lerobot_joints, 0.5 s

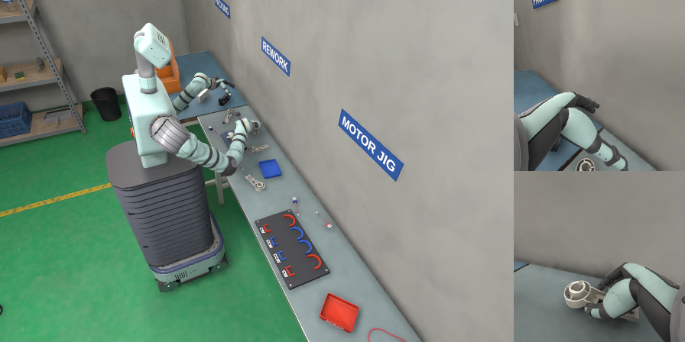R joints 45 7 -47 77 26 -51 97, 535 130 28, 5 70 -71, 100 -7 0, 12, tips 13 22 104, 13 57 105, 5 37 55. L joints 8 20 10 131 32 -89 109, 492 330 161, 68 -40 -61, -51 -86 0, 81, tips 13 10 103, 18 -89 104, 3 -90 105. Torso joints 252. Base. Camera -24 -1186 1080, 29 65 -70, 91 -41 0
{"right_j1.pos": 45.0, "right_j2.pos": 7.5, "right_j3.pos": -47.2, "right_j4.pos": 77.4, "right_j5.pos": 25.7, "right_j6.pos": -50.7, "right_j7.pos": 97.4, "right_grip.pos": 15, "right_thumb_x.pos": 13.4, "right_thumb_y.pos": 22.1, "right_thumb_z.pos": 104.3, "right_index_x.pos": 12.6, "right_index_y.pos": 57.5, "right_index_z.pos": 105.1, "right_middle_x.pos": 5.4, "right_middle_y.pos": 36.9, "right_middle_z.pos": 54.5, "left_j1.pos": 8.3, "left_j2.pos": 20.0, "left_j3.pos": 10.1, "left_j4.pos": 130.8, "left_j5.pos": 31.7, "left_j6.pos": -89.0, "left_j7.pos": 108.7, "left_grip.pos": 100, "left_thumb_x.pos": 12.7, "left_thumb_y.pos": 10.3, "left_thumb_z.pos": 103.3, "left_index_x.pos": 17.8, "left_index_y.pos": -89.0, "left_index_z.pos": 104.3, "left_middle_x.pos": 3.4, "left_middle_y.pos": -89.5, "left_middle_z.pos": 105.2, "t1.pos": 251.7, "forward.pos": 0.0, "left.pos": 0.0, "turn_left.pos": 0.0}

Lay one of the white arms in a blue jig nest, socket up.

{"right_j1.pos": 32.1, "right_j2.pos": 16.9, "right_j3.pos": -38.1, "right_j4.pos": 103.2, "right_j5.pos": 29.4, "right_j6.pos": -73.3, "right_j7.pos": 113.4, "right_grip.pos": 0, "right_thumb_x.pos": 14.2, "right_thumb_y.pos": 32.6, "right_thumb_z.pos": 102.1, "right_index_x.pos": 14.6, "right_index_y.pos": 47.0, "right_index_z.pos": 102.9, "right_middle_x.pos": 5.4, "right_middle_y.pos": 37.4, "right_middle_z.pos": 52.8, "left_j1.pos": 8.2, "left_j2.pos": 20.0, "left_j3.pos": 10.0, "left_j4.pos": 130.7, "left_j5.pos": 31.6, "left_j6.pos": -88.8, "left_j7.pos": 108.6, "left_grip.pos": 100, "left_thumb_x.pos": 12.7, "left_thumb_y.pos": 10.2, "left_thumb_z.pos": 103.3, "left_index_x.pos": 17.8, "left_index_y.pos": -89.0, "left_index_z.pos": 104.3, "left_middle_x.pos": 3.4, "left_middle_y.pos": -89.4, "left_middle_z.pos": 105.3, "t1.pos": 252.3, "forward.pos": 0.0, "left.pos": 0.1, "turn_left.pos": 0.0}
